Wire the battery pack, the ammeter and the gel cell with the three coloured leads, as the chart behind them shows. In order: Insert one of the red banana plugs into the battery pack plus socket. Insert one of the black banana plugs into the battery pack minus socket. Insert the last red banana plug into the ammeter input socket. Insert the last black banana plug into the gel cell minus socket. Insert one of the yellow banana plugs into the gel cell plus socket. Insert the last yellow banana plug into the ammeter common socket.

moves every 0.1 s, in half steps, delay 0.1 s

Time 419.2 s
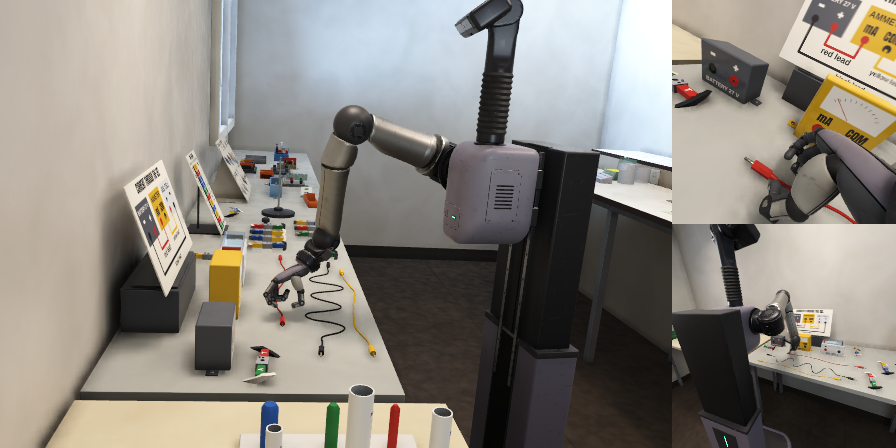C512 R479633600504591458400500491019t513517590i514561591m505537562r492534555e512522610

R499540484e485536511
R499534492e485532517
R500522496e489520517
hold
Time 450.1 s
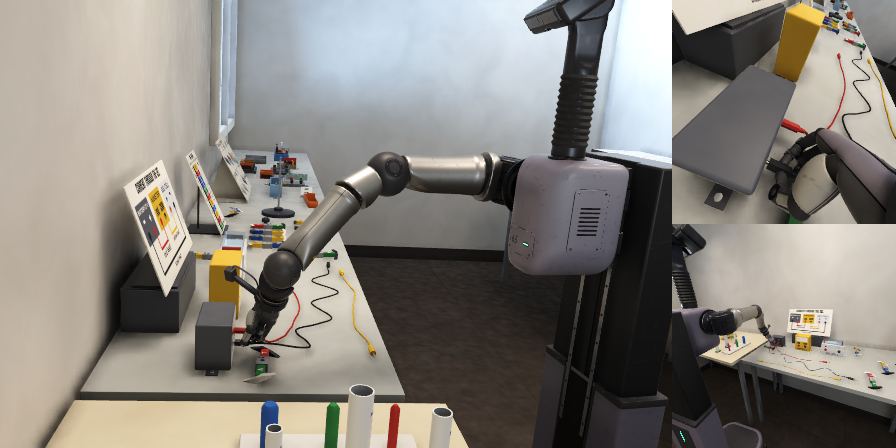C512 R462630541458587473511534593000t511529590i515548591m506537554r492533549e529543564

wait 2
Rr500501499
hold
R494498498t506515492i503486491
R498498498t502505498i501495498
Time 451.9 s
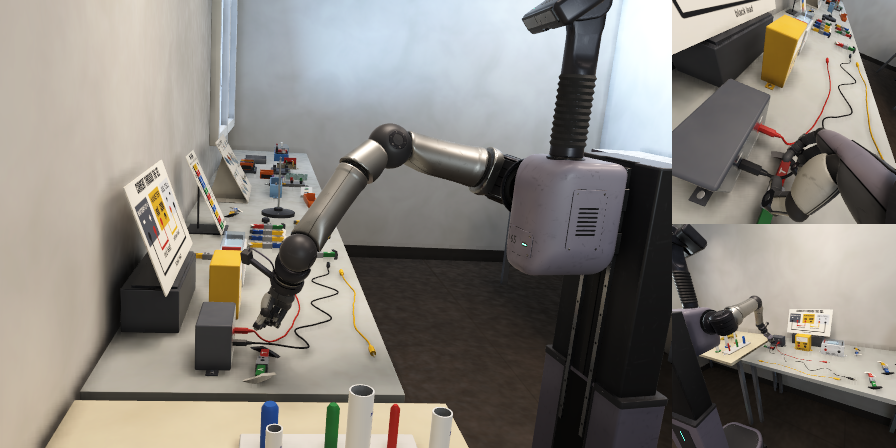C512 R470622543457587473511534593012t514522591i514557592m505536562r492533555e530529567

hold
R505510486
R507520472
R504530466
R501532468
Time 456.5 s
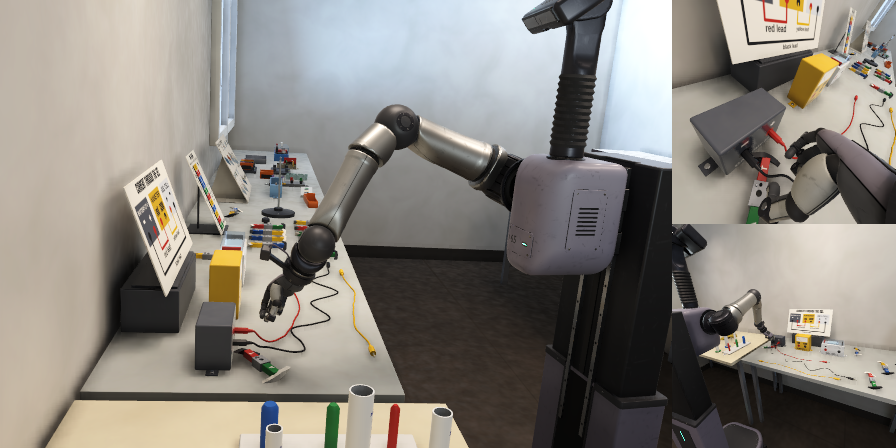C512 R472617542468589466466523591022t513515591i513564591m506536562r492533555e533519569

R505510484520416507500
R505510484520416507500
R505510482520416505500
R505510482520416505500
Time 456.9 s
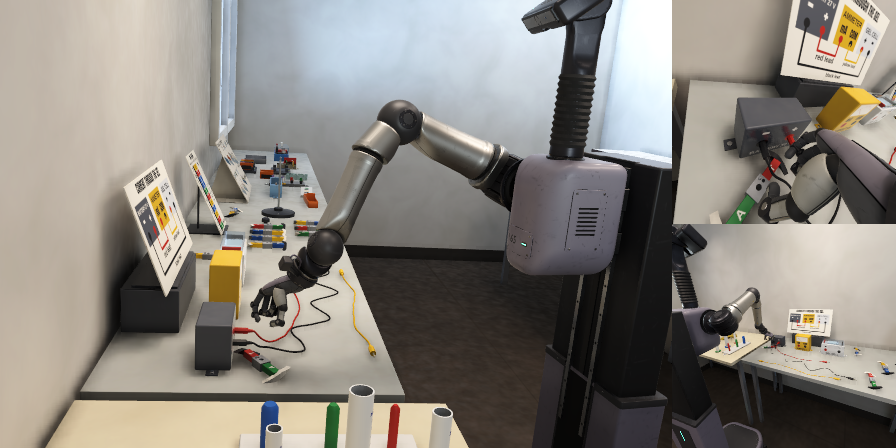C512 R473618540481592465428511568022t513515591i513564591m506536562r492533555e534517568

R505512482520416505500
R507512482520416505500
R507512482520416507500
R505510482520416507500
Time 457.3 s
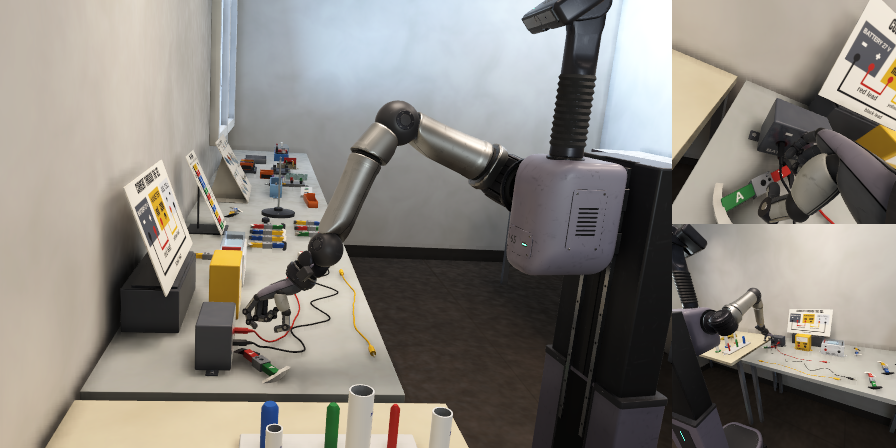C512 R474621537494595470405504530022t513515591i513564591m506536562r492533555e533517571

R505510482518416507500
R503512482520416507500
R503516488520416507500
R502520490518420507500
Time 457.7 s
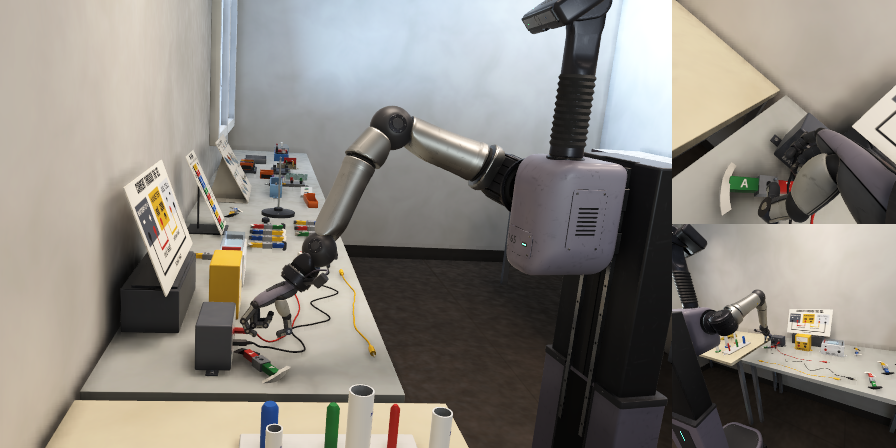C512 R475623535503598479401499484022t513515591i513564591m506536562r492533555e531521577

R504522496516428505500
R502518498514440505500
R502512498510460504500
hold
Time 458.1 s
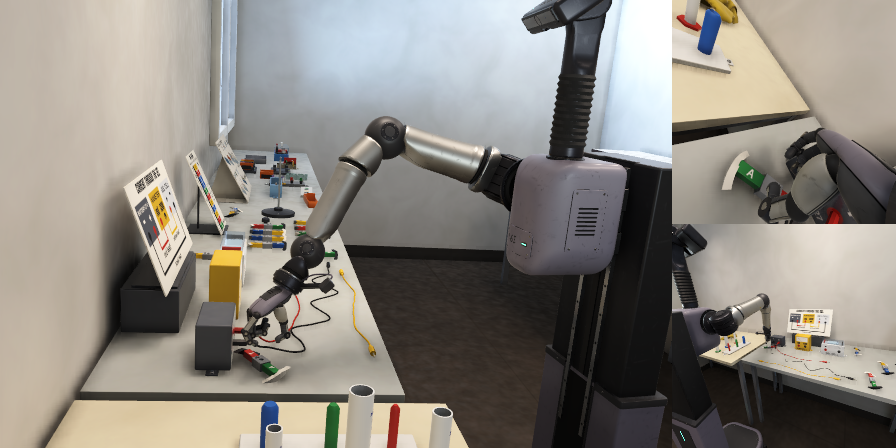C512 R475626534506599491416500446022t513515591i513564591m506536562r492533555e529527583

hold
hold
R502498500
hold
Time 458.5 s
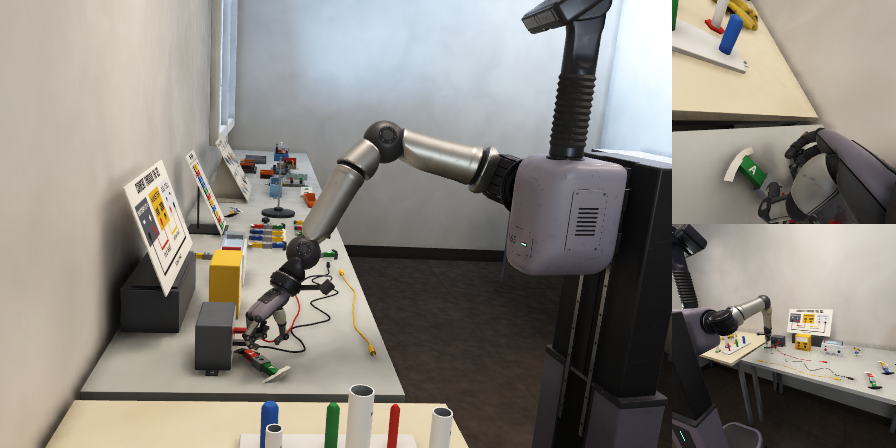C512 R475627534505600494421500438022t513515591i513564591m506536562r492533555e529528584

R502500500
R508514494
R512530489
R512544489498500500500
R510550492
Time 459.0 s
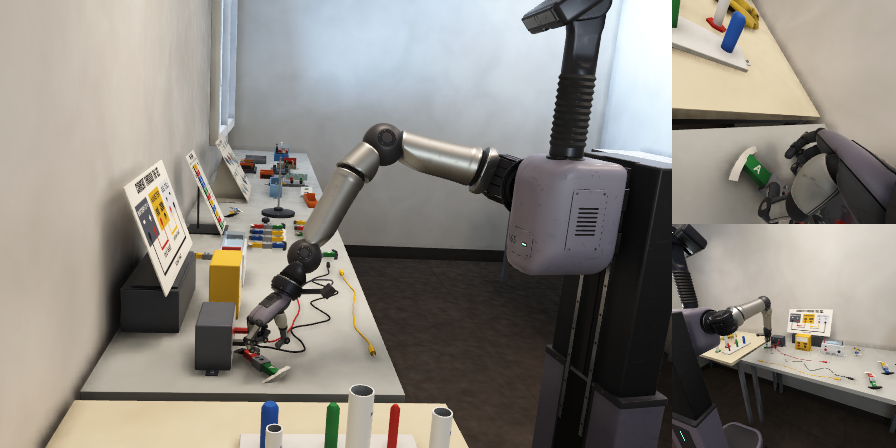C512 R476630533505600494421500438022t513515591i513564591m506536562r492533555e528530584

R508546494
R506538498
R504524498
hold
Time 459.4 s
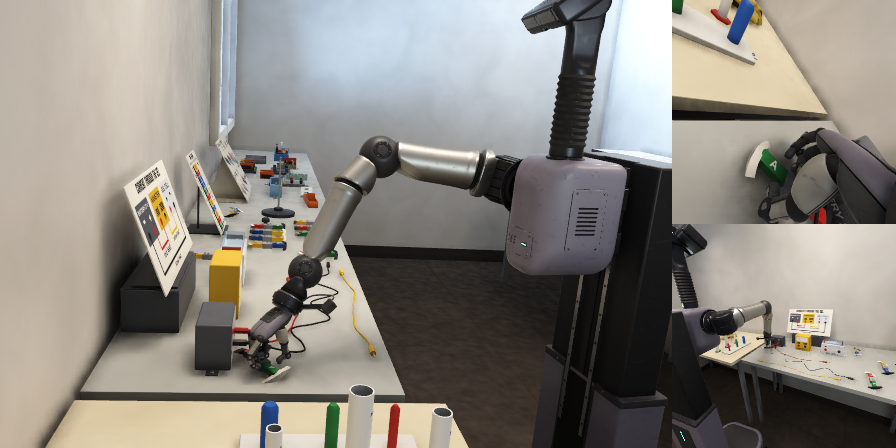C512 R477637533506600493421500438022t513515591i513564591m506536562r492533555e527536584

hold
hold
hold
Rt501505500i501496500
Ri501495500
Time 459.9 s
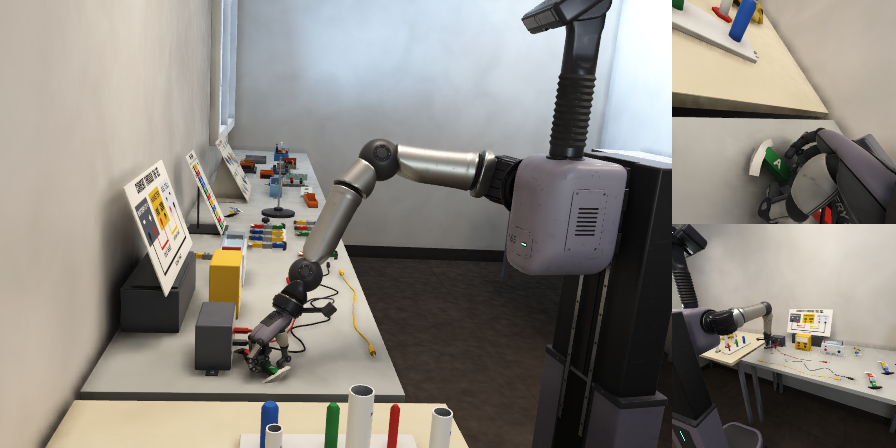C512 R477638533505600493421500438022t513515591i513564591m506536562r492533555e527538584

hold
Rt500503500i500495500
Ri500495500
Ri500495500
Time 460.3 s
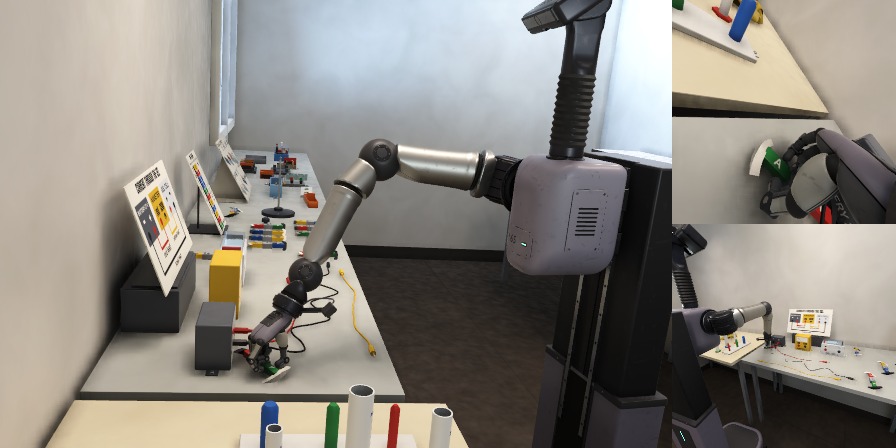C512 R477638533506600493421500438014t514521591i514557591m506536562r492533555e527538584

Rt501502499i501495500
Rt501503499i501495500
Rt501504500i501495500
Rt500504500i500495500
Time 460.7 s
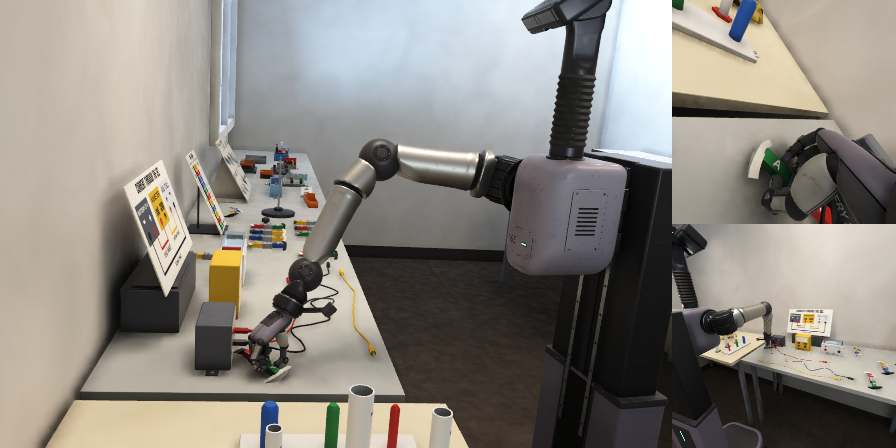C512 R477638533506600493421500438008t515523590i515552592m506536562r492533555e527538584

Rt500502500i500497500
Rt500504498i501496497m500500499r500501499
Rt501509495i502491494m500500497r500500498
Rt502513493i503487491r500500497
Rt501513494i502487492m500500497
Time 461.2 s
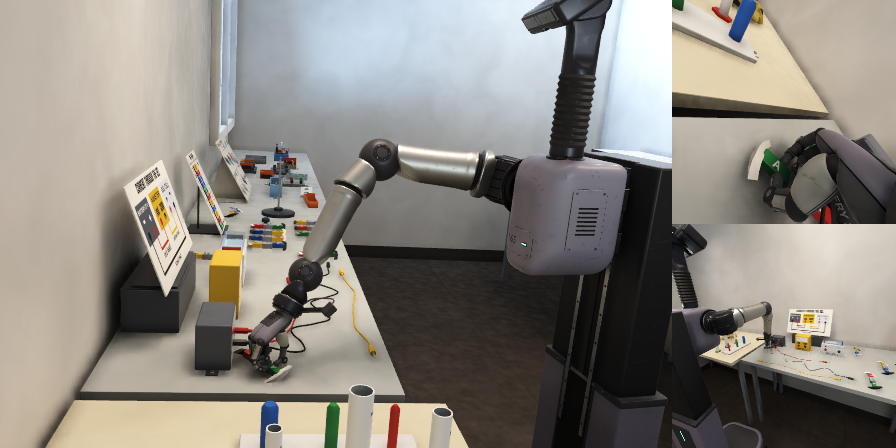C512 R477638533506600493421500438005t515525590i515550591m506536561r492534554e527538584

Rt501514494i503486492m500500497r500500498
Rr500500498
Rm500500497r500500498
hold
